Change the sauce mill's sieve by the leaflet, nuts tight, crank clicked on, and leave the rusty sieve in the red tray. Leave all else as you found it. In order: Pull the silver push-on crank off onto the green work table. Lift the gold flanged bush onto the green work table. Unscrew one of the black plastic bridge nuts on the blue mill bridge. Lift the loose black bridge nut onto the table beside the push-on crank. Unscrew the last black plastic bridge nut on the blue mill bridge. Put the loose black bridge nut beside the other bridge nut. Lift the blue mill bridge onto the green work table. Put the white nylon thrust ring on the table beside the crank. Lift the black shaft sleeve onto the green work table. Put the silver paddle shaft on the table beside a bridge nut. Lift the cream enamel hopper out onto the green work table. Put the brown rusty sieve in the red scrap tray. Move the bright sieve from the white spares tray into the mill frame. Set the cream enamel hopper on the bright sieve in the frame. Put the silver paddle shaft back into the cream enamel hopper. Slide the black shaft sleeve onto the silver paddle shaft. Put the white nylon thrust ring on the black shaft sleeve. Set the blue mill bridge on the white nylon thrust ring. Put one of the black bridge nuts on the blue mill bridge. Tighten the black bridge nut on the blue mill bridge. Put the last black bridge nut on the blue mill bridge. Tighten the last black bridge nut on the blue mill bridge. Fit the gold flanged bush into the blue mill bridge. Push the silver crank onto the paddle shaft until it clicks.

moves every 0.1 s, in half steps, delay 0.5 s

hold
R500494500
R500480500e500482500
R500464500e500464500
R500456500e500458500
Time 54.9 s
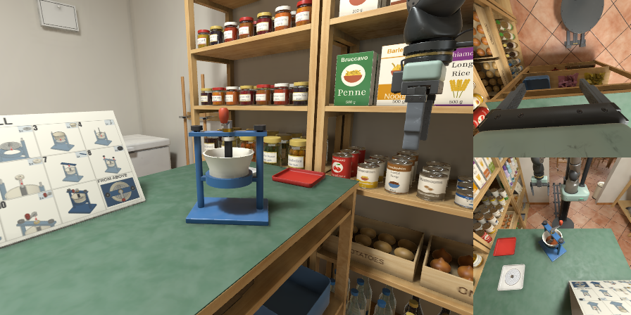C513 R577521356500600500434500425110e583428273

R500458500e500460500
R500466500e501462503
R500484500e500474504
hold
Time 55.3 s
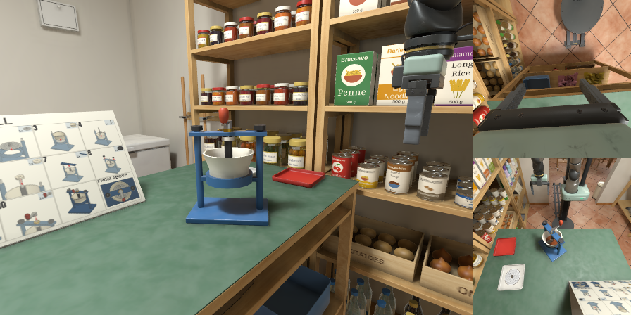C513 R577517356500600500434500425110e583424272

R500500500
hold
hold
hold
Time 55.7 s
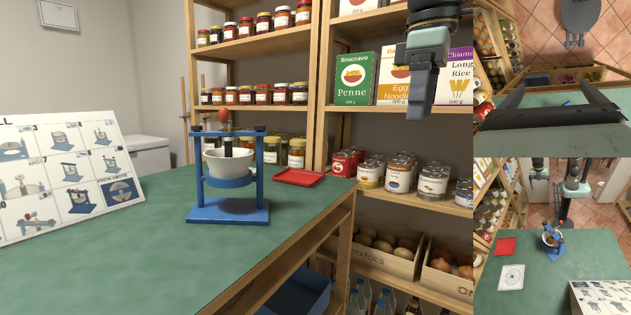C513 R577510356500600500434500425110e583417272

B506500500
B518500500
B534500500
B546500500
B553500500
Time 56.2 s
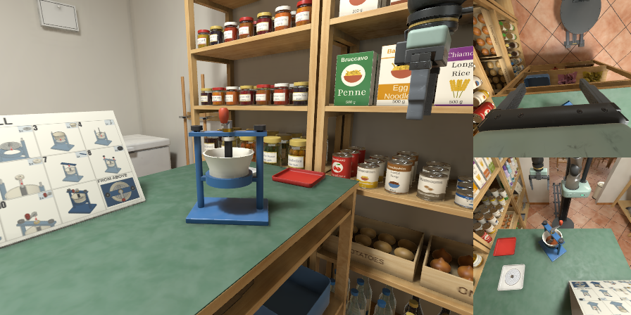C513 R577510356500600500434500425110e583416273

B554500500
B549500499
B538500499
B523500500
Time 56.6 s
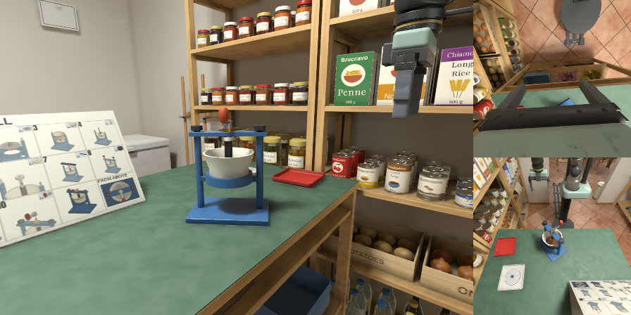C513 R569509363500600500434500425110e573416281

B508500500
hold
hold
hold
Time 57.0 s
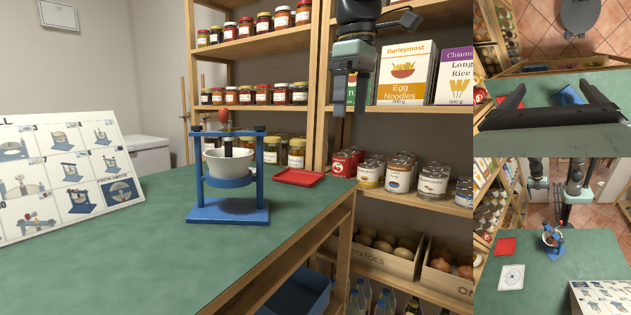C513 R552510378500600500434500425110e557416296

hold
hold
R495490501500504500500
R485480505500508500460
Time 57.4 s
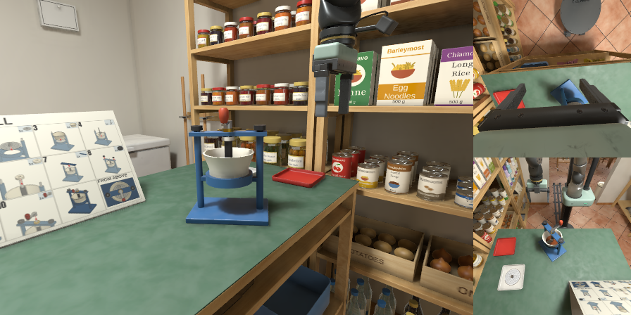C513 R550510380500600500434500425110e556416297

R464472514500516500460
R444468521500526500460
R435472525500530500470
R435476525500534500500
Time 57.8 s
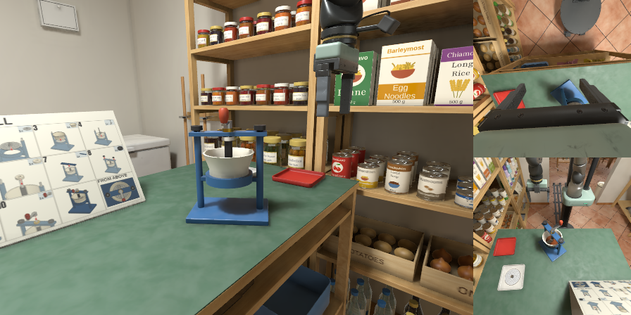C513 R549509380500600500433500426110e556416297

R435482525500534500500
R435484525500534500500
R438486524500534500500
R438488524500534500500
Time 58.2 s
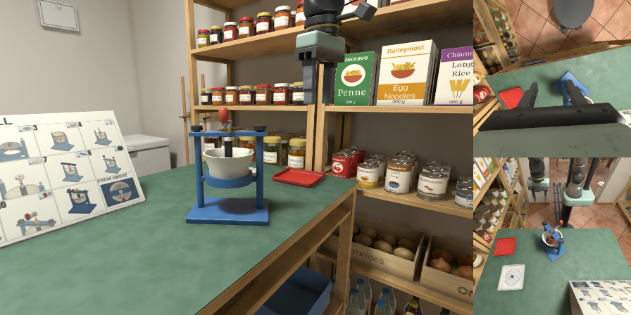C513 R538502385500600500421500439040e552417299

R438492524500534500500
R438494524502534501500
R435494525502534501500
R430496527500532500500
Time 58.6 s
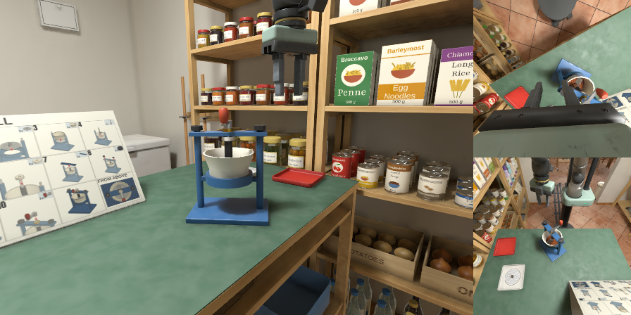C513 R524498390501600500407501462039e547420305

R427502527499530502500
R432508526500528500500
R453512517500520500500
R472514509502512501500
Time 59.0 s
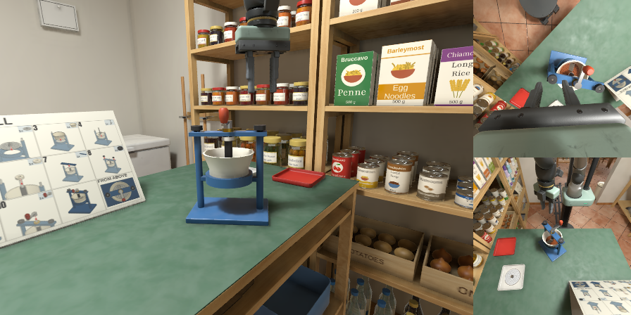C513 R511497395501600500401501485039e542423310

R488508505
hold
hold
hold
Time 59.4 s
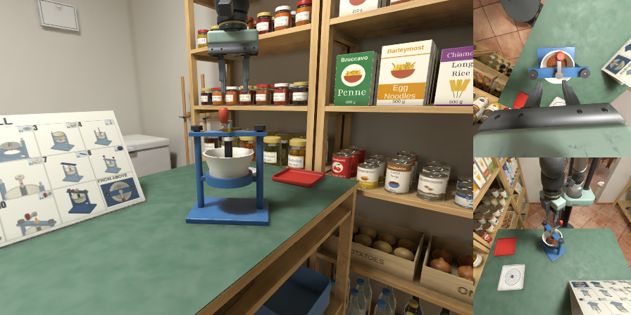C513 R496498400501600500400501507039e533430318

hold
hold
hold
hold
hold
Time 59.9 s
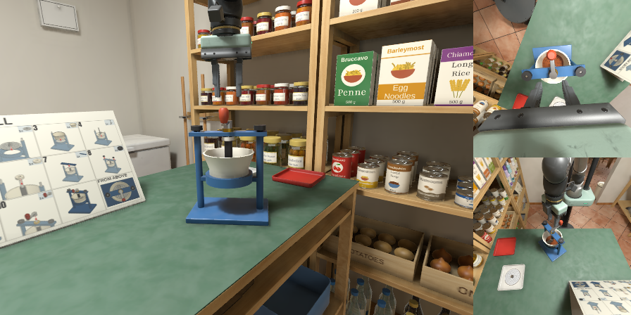C513 R494499401500600500401500511039e531432319

R500510500
R499524502
R496542502
R495554501
R497554501
R500548500
R500534500
R500518500
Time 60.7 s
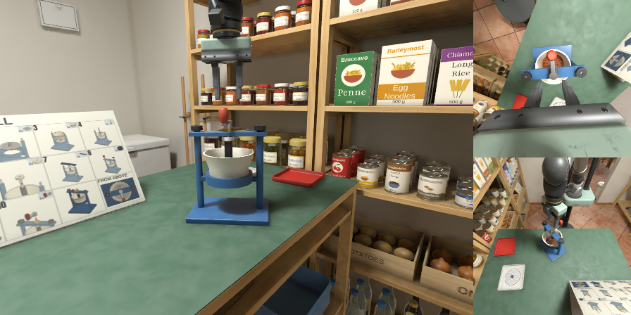C513 R494503402500600500401500511039e530433320

R500508500
R500502500
hold
R500498500500500500460
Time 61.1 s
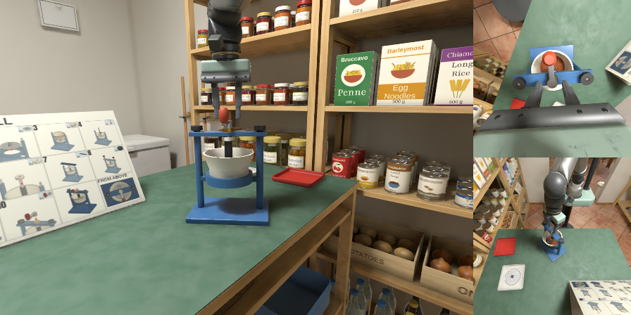C513 R493513402500600500401500511039e530434321

hold
R500500500
hold
hold
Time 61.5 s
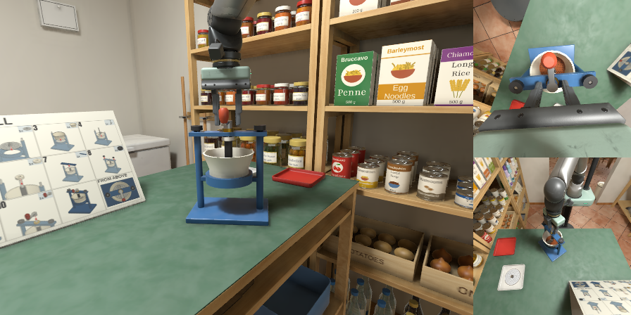C513 R493516402500600500401500511039e529434322

hold
R500492500
R500482500
R500472500
R499468497
R500472488500504500500
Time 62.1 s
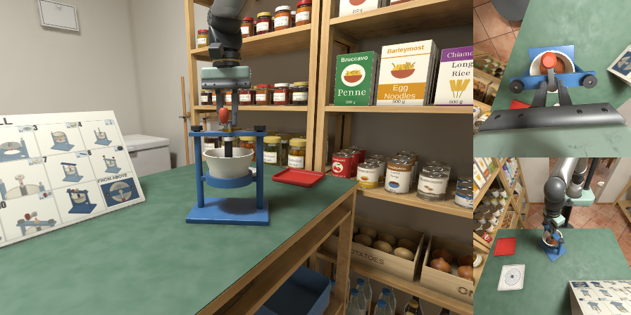C513 R493516402500600500401500511021e529434322

R501476473500506500500
R502498448503510499500
R501526429505516499500
R500550427508520498500
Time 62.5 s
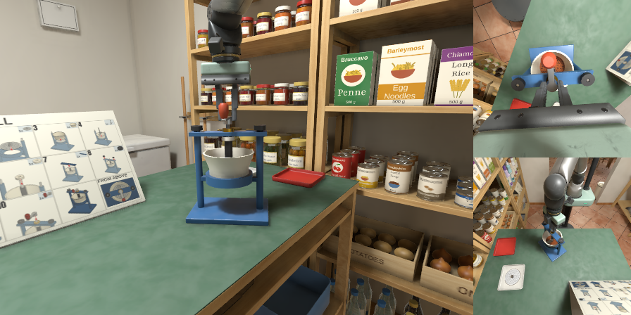C513 R493511402500600501401500511021e530433321

R502566432508520498500
R501580441508522498500
R501584450509524496500
R500590459509524496500
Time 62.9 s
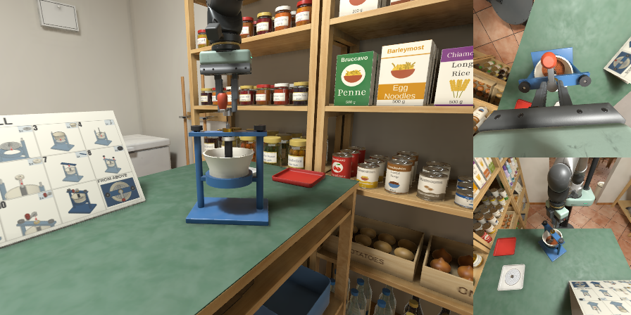C513 R493510393501600502402500517021e531427311

R504592465509524496500
R504594472507524495500e463520513
R501596478507522495500e454530520
R502598485507520495500
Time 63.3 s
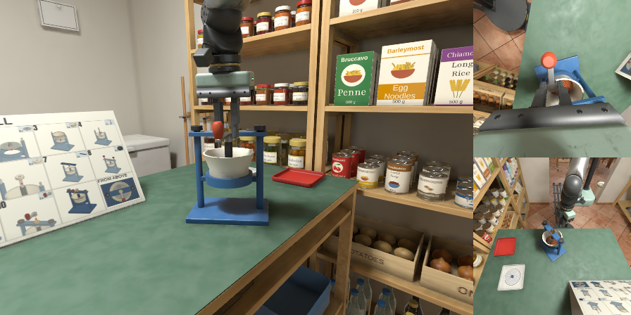C513 R494525379503600509406500534021e529423304

R501594489507518495500
R501582494506514497500
R501566498503510499500
R500542500
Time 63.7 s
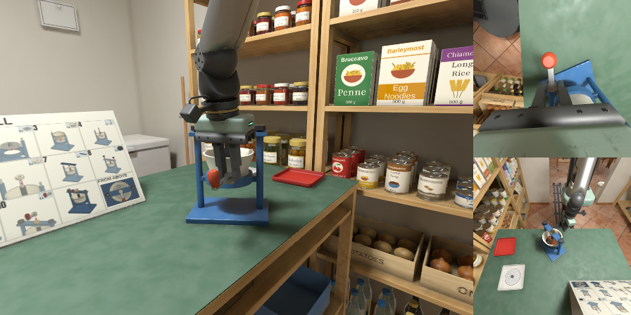C513 R494546372509599514414501551021e520428306

R500522500
R500508500
hold
R500500500501500498500
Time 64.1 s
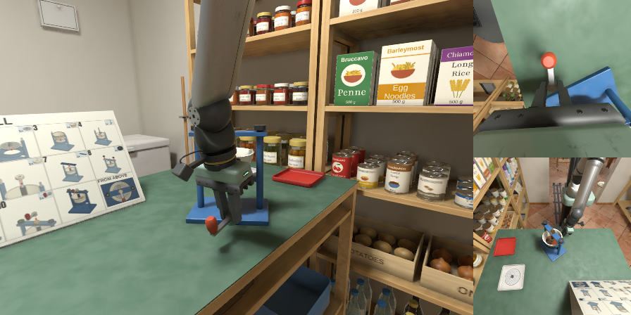C513 R495566370514597518421501561021e509438311

hold
hold
hold
hold
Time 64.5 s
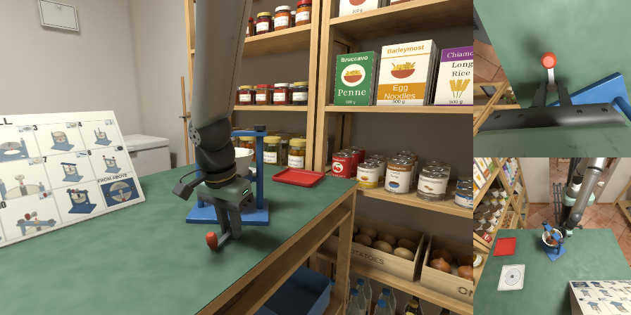C513 R495571370514597517422500562021e508439312

R502500501500500500519
hold
R500500500
hold
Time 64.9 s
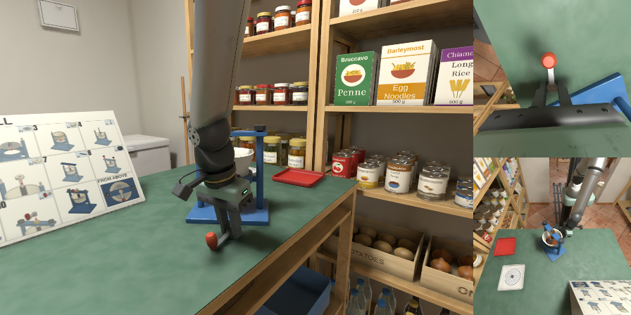C513 R495571370515597518422501562021e507440312

hold
hold
R498488499
R496472495
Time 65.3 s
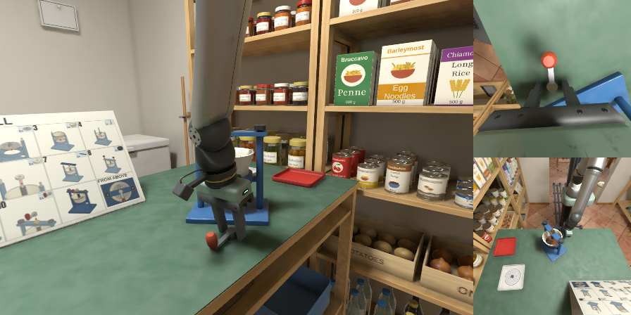C513 R495571370515597518422501562040e507440312

R493450492499504502500
R492428491498508503500
R490412497495514504500
R492404507494518503504
R494404519494522506500
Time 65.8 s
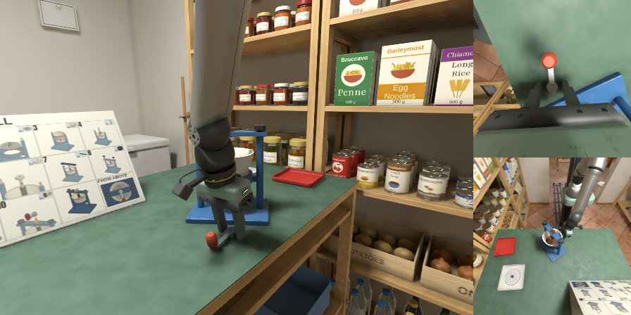C513 R495570370515597518422501562040e507439311

R495404525493524508500
R497408533493524508500
R499412543493524508500
R501416551493526508500
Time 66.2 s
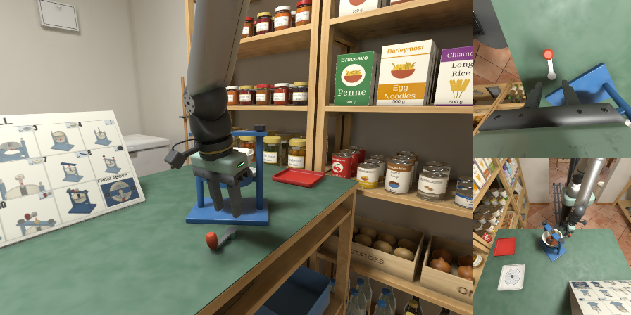C513 R493555368513598515426500567040e514431305

R502420557493526508500
R505426565495524509500
R505436572495522509500
R505458572496518507500e503528552
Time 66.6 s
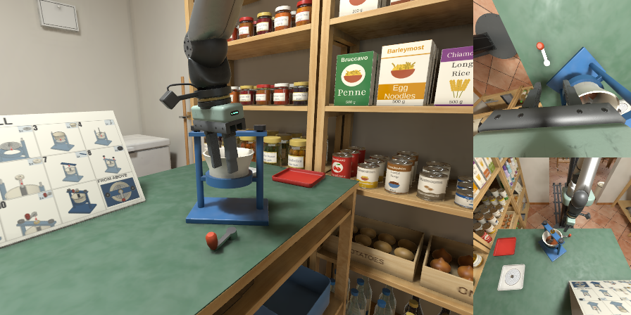C513 R492533374510599508438500579044e521426302

R504482569499514506500
R504502553500510504500
R502516529
R499512511500502500500
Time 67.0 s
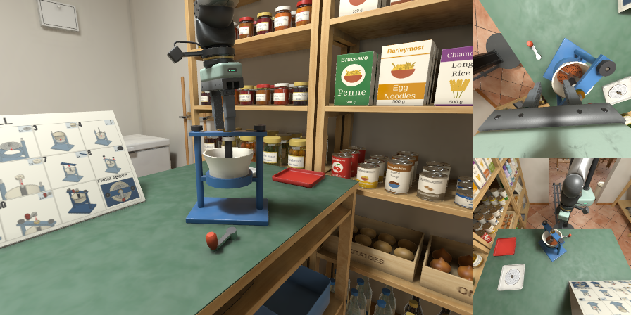C513 R492513388504600502457500590044e523428309

hold
hold
hold
hold
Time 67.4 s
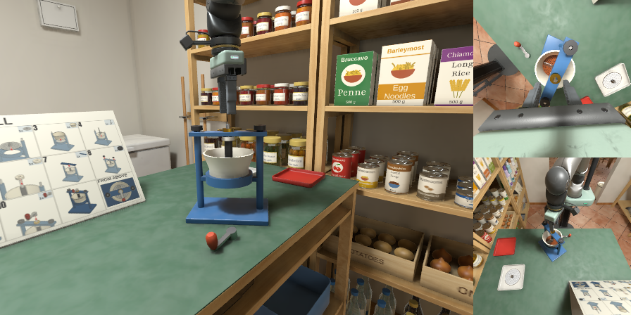C513 R493509401501600500466500594044e523434317

hold
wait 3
R501510498
R501520498
R500530500
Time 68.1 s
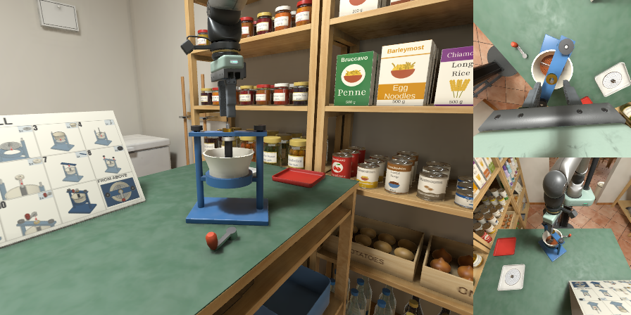C513 R493511402501600500466500594044e523435319

R500536500
R500530500
R500518500
hold
R500502500
